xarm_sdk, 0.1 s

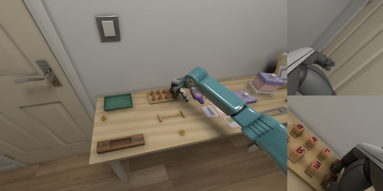R 611 -291 32, 0 0 -100, 100 0 0, 4, tips 15 34 124, 17 61 125, 6 44 71. L 376 425 544, 99 -7 -10, -6 -99 10, 96, tips 15 12 123, 21 -106 124, 4 -106 125. Base. Head -11 44. Camera 165 -16 502, 70 -14 -70, -20 -98 0
right.set_servo_cartesian([610.6, -291.4, 31.7, -179.9, 0.1, 90.0])
right.set_gripper_position(32)
right.move_thumb(15.3, 33.6, 123.9)
right.move_index(16.6, 60.9, 125.4)
right.move_middle(6.3, 43.6, 70.9)
left.set_servo_cartesian([376.3, 425.1, 544.0, 133.5, -81.9, 42.9])
left.set_gripper_position(850)
left.move_thumb(15.1, 11.9, 123.1)
left.move_index(21.2, -105.6, 124.3)
left.move_middle(4.1, -106.2, 125.3)
base.move(0.0, 0.0, 0.0)
head.move(-11.2, 44.5)

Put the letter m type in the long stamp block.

right.set_servo_cartesian([610.8, -290.9, 47.1, -180.0, 0.1, 90.3])
right.set_gripper_position(0)
right.move_thumb(17.1, 49.2, 118.5)
right.move_index(18.6, 45.8, 119.8)
right.move_middle(6.3, 43.6, 68.6)
base.move(0.0, -0.1, 0.0)
head.move(-11.2, 44.4)
